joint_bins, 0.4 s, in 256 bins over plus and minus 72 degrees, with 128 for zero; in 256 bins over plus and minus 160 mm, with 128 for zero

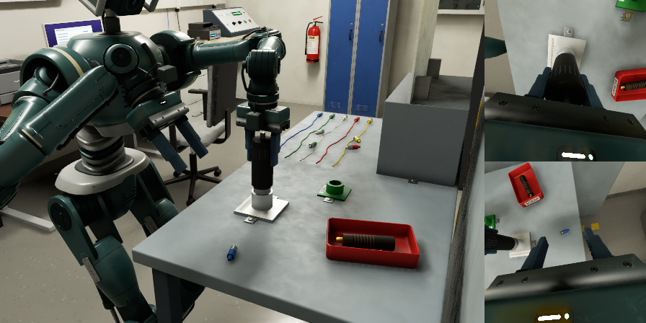R joints 52 61 -26 137 -117 101 51, 430 -265 208, 64 3 -77, 5 -100 0, 66. L joints 100 5 -94 77 -79 90 156, 471 -41 134, 0 0 -100, 100 -9 0, 49. Torso joints 392. Base. Camera 845 -855 494, -43 82 -38, 89 46 -1

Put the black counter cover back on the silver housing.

128 128 128 128 128 128 128 153 128 128 128 129 128 128 127 83 128 128 128 128
